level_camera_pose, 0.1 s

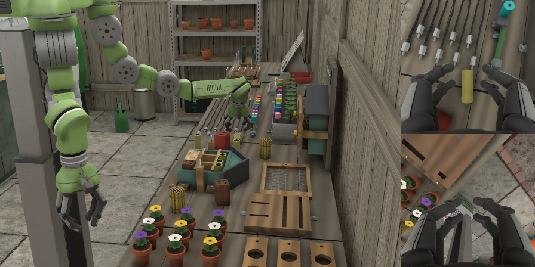R -295 563 929, 1 100 0, -83 1 -56, 20, tips 19 -18 147, 18 18 147, -18 18 146, -18 -18 147. L 149 704 1954, 0 87 50, 100 0 0, 50, tips 18 33 146, 18 -33 146, -18 -33 146, -18 33 147. Base. Camera 771, -1 35 94, 100 3 0
R426641482501600500417501444020t500500500i500500500m500500500r500500500 L537676739500587550600500500050t500500500i500500500m500500500r500500500 B500500500

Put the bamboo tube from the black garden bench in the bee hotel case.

Rr500499500 L537676739500587550600500500051
